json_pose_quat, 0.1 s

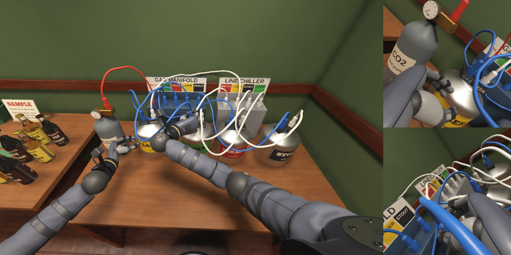R 649 -163 277, 93 -30 -23, -27 -95 15, 11, tips 17 34 124, 25 61 125, 5 59 125, -10 43 56, -22 42 51. L 612 107 201, 49 -82 -28, -86 -52 1, 23, tips 15 -28 124, 24 -66 125, 6 -66 126, -10 -40 66, -21 -39 60. Base. Camera 130 -22 682, 71 -20 -68, -27 -96 0
{"right": {"position": [0.649, -0.163, 0.277], "rotation": [0.142, 0.783, -0.062, 0.603], "gripper": 0.011, "thumb": [0.017, 0.034, 0.124], "index": [0.025, 0.061, 0.125], "middle": [0.005, 0.059, 0.125], "ring": [-0.010, 0.043, 0.056], "little": [-0.022, 0.042, 0.051]}, "left": {"position": [0.612, 0.107, 0.201], "rotation": [0.299, 0.698, -0.390, 0.521], "gripper": 0.023, "thumb": [0.015, -0.028, 0.124], "index": [0.024, -0.066, 0.125], "middle": [0.006, -0.066, 0.126], "ring": [-0.010, -0.040, 0.066], "little": [-0.021, -0.039, 0.060]}, "base": [0.000, 0.000, 0.000]}

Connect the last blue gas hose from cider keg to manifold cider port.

{"right": {"position": [0.650, -0.163, 0.274], "rotation": [0.142, 0.784, -0.061, 0.601], "gripper": 0.000, "thumb": [0.018, 0.057, 0.115], "index": [0.023, 0.051, 0.122], "middle": [0.005, 0.050, 0.120], "ring": [-0.011, 0.043, 0.056], "little": [-0.021, 0.042, 0.051]}, "left": {"position": [0.613, 0.107, 0.200], "thumb": [0.015, -0.027, 0.125], "index": [0.023, -0.066, 0.125], "little": [-0.022, -0.039, 0.060]}}
